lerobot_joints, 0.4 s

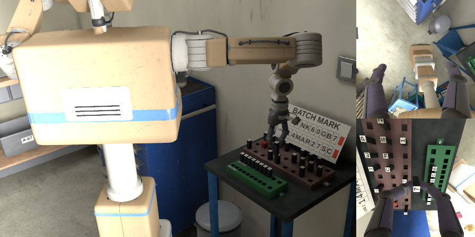R joints 79 94 -108 109 -63 -7 -27, 193 -535 128, -2 3 -100, -64 77 3, 8, tips 0 -11 145, 0 13 146. L joints 125 4 -110 84 -77 37 -102, 397 98 388, 0 0 -100, 0 -100 0, 126, tips 0 75 146, 0 -74 147. Torso joints 706. Base. Camera -1059 -342 859, 89 11 -44, 9 -99 -8
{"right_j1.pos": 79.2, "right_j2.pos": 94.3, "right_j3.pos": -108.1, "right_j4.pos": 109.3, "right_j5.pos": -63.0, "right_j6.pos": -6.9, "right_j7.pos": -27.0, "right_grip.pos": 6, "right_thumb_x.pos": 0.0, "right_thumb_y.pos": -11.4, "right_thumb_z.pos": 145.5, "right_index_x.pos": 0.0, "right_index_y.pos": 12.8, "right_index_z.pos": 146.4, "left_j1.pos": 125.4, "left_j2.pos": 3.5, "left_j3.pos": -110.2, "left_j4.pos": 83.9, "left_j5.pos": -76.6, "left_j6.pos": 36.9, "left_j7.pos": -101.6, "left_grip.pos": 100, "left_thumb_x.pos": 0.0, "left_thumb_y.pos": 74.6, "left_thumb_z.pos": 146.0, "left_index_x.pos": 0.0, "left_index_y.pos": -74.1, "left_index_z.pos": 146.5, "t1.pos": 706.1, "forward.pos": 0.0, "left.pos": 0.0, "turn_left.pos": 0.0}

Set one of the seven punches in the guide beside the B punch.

{"right_j1.pos": 81.7, "right_j2.pos": 105.0, "right_j3.pos": -116.4, "right_j4.pos": 120.0, "right_j5.pos": -59.2, "right_j6.pos": -13.1, "right_j7.pos": -29.3, "right_grip.pos": 0, "right_thumb_x.pos": 0.0, "right_thumb_y.pos": 7.9, "right_thumb_z.pos": 134.9, "right_index_x.pos": 0.0, "right_index_y.pos": -18.3, "right_index_z.pos": 128.5, "left_j1.pos": 125.4, "left_j2.pos": 3.4, "left_j3.pos": -110.4, "left_j4.pos": 83.5, "left_j5.pos": -76.6, "left_j6.pos": 37.0, "left_j7.pos": -101.9, "left_grip.pos": 100, "left_thumb_x.pos": 0.0, "left_thumb_y.pos": 74.6, "left_thumb_z.pos": 146.0, "left_index_x.pos": 0.0, "left_index_y.pos": -74.1, "left_index_z.pos": 146.5, "t1.pos": 705.8, "forward.pos": -0.1, "left.pos": -0.1, "turn_left.pos": 0.0}
